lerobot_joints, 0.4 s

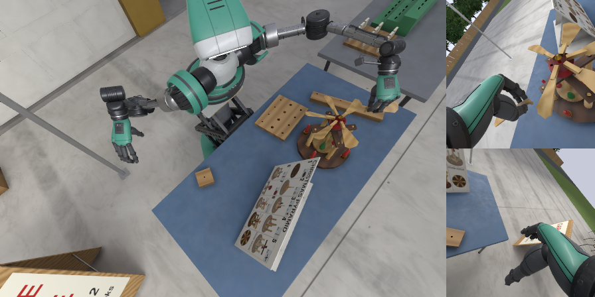R joints -52 30 130 137 -87 110 -155, 111 -508 1075, 0 0 -100, 67 -74 0, 96, tips 15 -12 123, 21 106 124, 4 106 125, -13 107 122, -28 104 102. L joints 116 47 -94 63 113 -66 -33, 671 267 1012, 4 2 -100, -69 72 -1, 5, tips 15 -35 124, 24 -55 125, 7 -55 125, -10 -43 56, -22 -42 51. Torso joints 180. Base. Camera 686 -471 1744, -41 24 -88, 70 70 -13
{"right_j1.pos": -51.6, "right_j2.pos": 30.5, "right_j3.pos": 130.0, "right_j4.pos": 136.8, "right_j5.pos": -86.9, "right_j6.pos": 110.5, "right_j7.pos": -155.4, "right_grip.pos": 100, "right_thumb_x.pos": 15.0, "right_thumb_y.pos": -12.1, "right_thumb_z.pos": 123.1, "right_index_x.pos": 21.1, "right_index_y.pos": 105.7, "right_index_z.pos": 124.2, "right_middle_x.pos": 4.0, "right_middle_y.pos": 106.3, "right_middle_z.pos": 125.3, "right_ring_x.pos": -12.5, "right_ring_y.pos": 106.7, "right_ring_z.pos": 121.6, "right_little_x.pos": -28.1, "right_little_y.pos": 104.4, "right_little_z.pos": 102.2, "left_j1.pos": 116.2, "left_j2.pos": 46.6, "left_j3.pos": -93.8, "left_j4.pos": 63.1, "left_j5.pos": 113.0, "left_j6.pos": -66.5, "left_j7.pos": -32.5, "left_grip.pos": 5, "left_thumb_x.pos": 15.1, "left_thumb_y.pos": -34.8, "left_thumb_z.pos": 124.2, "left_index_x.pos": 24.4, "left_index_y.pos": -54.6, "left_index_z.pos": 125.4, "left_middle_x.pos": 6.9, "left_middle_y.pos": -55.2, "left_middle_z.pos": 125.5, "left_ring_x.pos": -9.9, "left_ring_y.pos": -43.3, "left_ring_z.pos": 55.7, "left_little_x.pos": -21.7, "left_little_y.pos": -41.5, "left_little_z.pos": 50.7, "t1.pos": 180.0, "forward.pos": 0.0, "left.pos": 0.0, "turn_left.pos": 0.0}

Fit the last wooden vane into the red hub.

{"right_j1.pos": -51.5, "right_j2.pos": 30.2, "right_j3.pos": 129.3, "right_j4.pos": 137.2, "right_j5.pos": -87.3, "right_j6.pos": 110.2, "right_j7.pos": -155.3, "right_grip.pos": 100, "right_thumb_x.pos": 14.9, "right_thumb_y.pos": -12.0, "right_thumb_z.pos": 123.1, "right_index_x.pos": 21.1, "right_index_y.pos": 105.6, "right_index_z.pos": 124.3, "right_middle_x.pos": 3.9, "right_middle_y.pos": 106.3, "right_middle_z.pos": 125.3, "right_ring_x.pos": -12.6, "right_ring_y.pos": 106.7, "right_ring_z.pos": 121.6, "right_little_x.pos": -28.2, "right_little_y.pos": 104.3, "right_little_z.pos": 102.2, "left_j1.pos": 116.5, "left_j2.pos": 41.0, "left_j3.pos": -89.9, "left_j4.pos": 66.0, "left_j5.pos": 117.4, "left_j6.pos": -71.5, "left_j7.pos": -39.9, "left_grip.pos": 0, "left_thumb_x.pos": 16.6, "left_thumb_y.pos": -49.4, "left_thumb_z.pos": 119.4, "left_index_x.pos": 22.4, "left_index_y.pos": -48.0, "left_index_z.pos": 122.9, "left_middle_x.pos": 5.8, "left_middle_y.pos": -48.1, "left_middle_z.pos": 122.0, "left_ring_x.pos": -10.0, "left_ring_y.pos": -43.6, "left_ring_z.pos": 55.5, "left_little_x.pos": -21.4, "left_little_y.pos": -41.5, "left_little_z.pos": 50.7, "t1.pos": 182.5, "forward.pos": 0.1, "left.pos": 0.1, "turn_left.pos": 0.0}
